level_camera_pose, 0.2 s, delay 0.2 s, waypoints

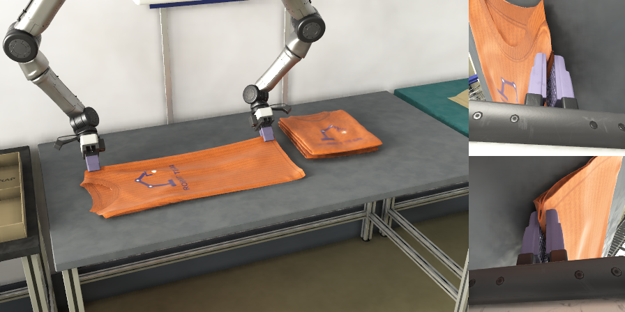R 116 882 1834, 24 71 -66, 25 -70 -66, 4. L -467 882 1617, 24 71 -66, -25 70 67, 6. Base. Camera 1718, 0 46 89, 100 1 0
R529721708524571434525430434004 L383721654524571434475570567006 B500500500

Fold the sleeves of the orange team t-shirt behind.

R529722710525569433525428435006 L383722656525570433476572565005
